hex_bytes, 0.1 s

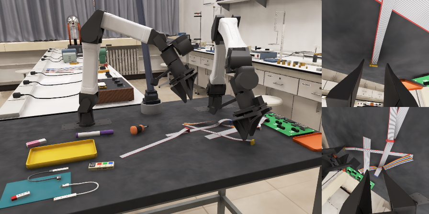R 91 265 959, 51 84 -21, -64 52 57, 27. L 281 363 834, 32 89 -31, 72 -2 70, 44. Camera 390, -1 29 96, 100 3 0

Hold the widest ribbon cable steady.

7FF800800800800800A4F79478973B8167D283B601
